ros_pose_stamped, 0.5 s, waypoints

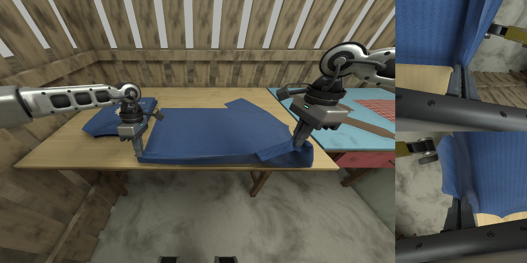R 396 -290 957, -11 0 -99, 99 0 -11, 4. L 429 208 861, -31 0 -95, -95 0 31, 4. Base. Head 0 41. Camera 124 0 1230, 75 0 -66, 0 -100 0
right_pose: {position: {x: 0.3963, y: -0.2900, z: 0.9570}, orientation: {x: -0.706, y: -0.706, z: 0.039, w: 0.039}}
right_gripper: {position: 0.0036}
left_pose: {position: {x: 0.4290, y: 0.2081, z: 0.8611}, orientation: {x: 0.698, y: -0.699, z: -0.109, w: 0.110}}
left_gripper: {position: 0.0039}
base: {forward: 0.0000, left: 0.0000, turn_left: 0.000}
head: {pan: 0.002, tilt: 0.721}

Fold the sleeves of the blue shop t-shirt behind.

right_pose: {position: {x: 0.4620, y: -0.2906, z: 0.9609}, orientation: {x: -0.707, y: -0.705, z: 0.040, w: 0.039}}
right_gripper: {position: 0.0052}
left_pose: {position: {x: 0.4519, y: 0.2079, z: 0.8624}, orientation: {x: 0.690, y: -0.693, z: -0.144, w: 0.147}}
left_gripper: {position: 0.0000}
base: {forward: 0.0000, left: -0.0001, turn_left: 0.000}
head: {pan: 0.003, tilt: 0.721}
